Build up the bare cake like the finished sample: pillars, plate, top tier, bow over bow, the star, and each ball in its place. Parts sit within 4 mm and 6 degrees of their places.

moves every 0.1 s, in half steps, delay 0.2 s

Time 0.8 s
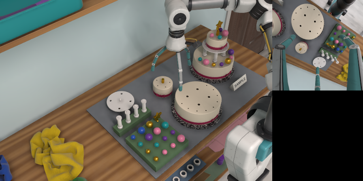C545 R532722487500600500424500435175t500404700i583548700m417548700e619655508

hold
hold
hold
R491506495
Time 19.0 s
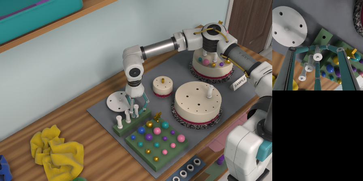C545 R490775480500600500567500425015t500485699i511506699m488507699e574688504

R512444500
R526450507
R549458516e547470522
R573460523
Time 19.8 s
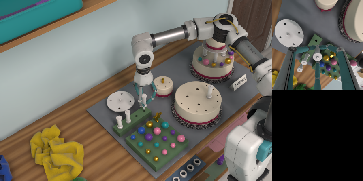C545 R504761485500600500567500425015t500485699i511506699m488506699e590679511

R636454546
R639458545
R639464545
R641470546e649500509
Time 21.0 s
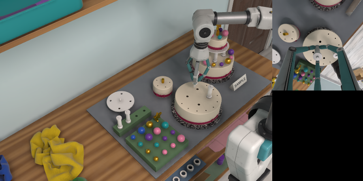C545 R563750506499600500567500425015t500485699i512506699m488506699e652681515

hold
hold
hold
R499506497
R501514498i493497497
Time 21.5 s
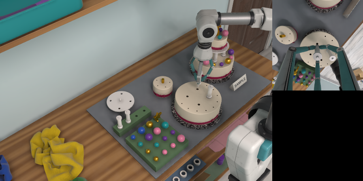C545 R566751506500600500567500425015t500485699i512506699m488506699e654682515

R501520498
R501520498
R502518497
R500520496i494496498
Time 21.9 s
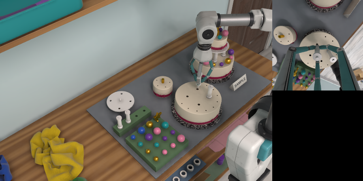C545 R566753507500600500567500425014t500485699i511506699m488506699e654683515

R499526497
R499532497
R499532497e503506499
R500528496e507508500
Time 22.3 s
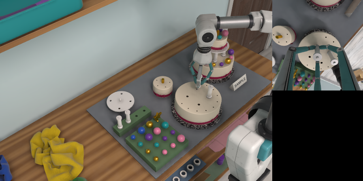C545 R566758507500600500567500425015t500485699i511506699m488506699e654685515

Re506502499
hold
hold
hold
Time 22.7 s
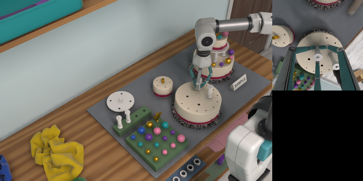C545 R566761506500600500567500425015t500485699i511506699m488506699e654685516

hold
R499498497t500502500i497498499m503498499
Rt500501500i500500501m500500501
Rt500499500i501501500m499501500
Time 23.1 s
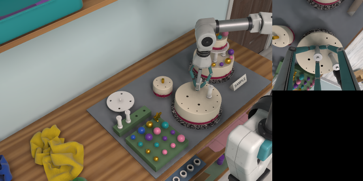C545 R566761506500600500567500425015t500485699i511506699m488506699e654685516

Rt500499500i501501500m499501500
Rt500498499i502501499m498501499
Rt500497500i503501500m497502500
Rt500494500i506504500m494504500
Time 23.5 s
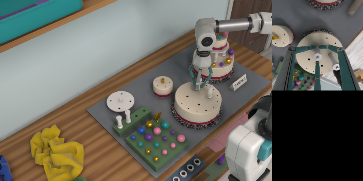C545 R566761506500600500567500425018t500483699i513507699m487507699e654685516

Ri506504501
Rm496503500
hold
Ri501501500
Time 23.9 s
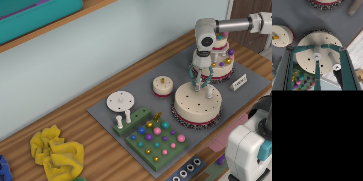C545 R566761506500600500567500425033t500477699i520511700m480511699e654685516

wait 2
R499488497
R499476497
R499458497
R501442498
R502428497
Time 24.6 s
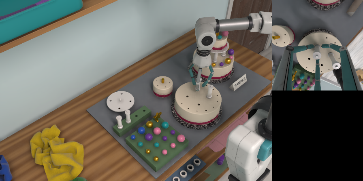C545 R566759507500600500567500425034t500477699i520512700m480512699e654684515

R500420496
R496426495
R491440492
R476458485
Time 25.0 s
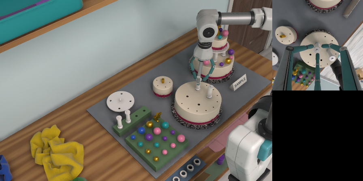C545 R566747506500600500566500425034t500477699i520512700m480512699e654681515

R458472477
R435486468e435474507
R415496459
R395506452
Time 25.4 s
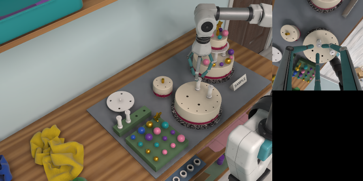C545 R560742504500600500567500425034t500477699i520512700m480512699e648677515

R382512447
R373518443
R368522443
R368524443e366496488
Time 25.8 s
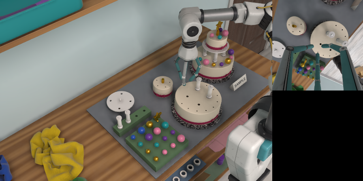C545 R543744497501600500567500425034t500477699i520512700m480512699e628674517

R368526443e371498482
R368526443e370502474
R368526443t500499501i501501500m499501501e372508468
R368526443e373514462
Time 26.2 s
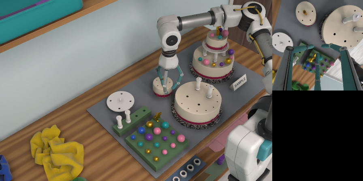C545 R522748488501600500567499425034t500477699i520512700m480512699e606673514

R368524443t500499500e377516455
R371524442e379522449
R376522445e385520443
R387520452
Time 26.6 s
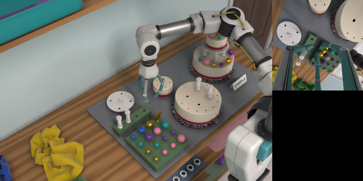C545 R501752480501600500567499425036t500476699i521512700m479512700e585675507

R402518457
R425518466
R447516475
R471512487
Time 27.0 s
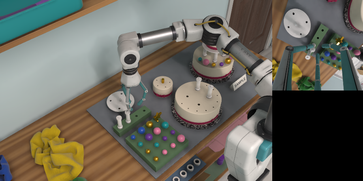C545 R484756473501600500567499425036t500476699i521512700m479513700e569678498

hold
hold
R499498497
hold
